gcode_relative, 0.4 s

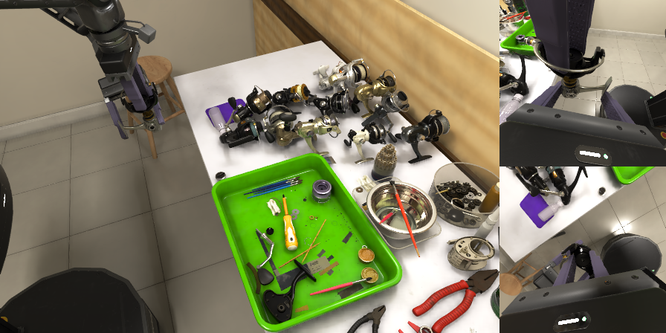R 505 182 193, 7 10 -99, -33 -94 -12, 33. L 483 195 107, 9 -77 -63, -99 1 -15, 87. Camera 554 -554 660, 17 67 -72, 94 -33 -8

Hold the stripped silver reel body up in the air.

T1 G91 G1 X0.3 Y1.8 Z-14.1 A0.0 B0.0 C0.0 S0.5
T2 G91 G1 X0.0 Y0.0 Z0.0 A0.0 B0.0 C0.0 S77.9
